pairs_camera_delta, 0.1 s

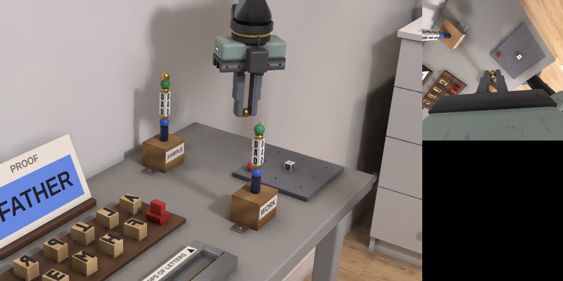R 58 -55 1191, -5 91 41, 95 -8 29, 14. Camera 572, 5 -91 -41

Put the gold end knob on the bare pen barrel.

position x=+7 y=-3 z=-50 rotation rx=+0.2 ry=-4.1 rz=-1.8 grip=-3
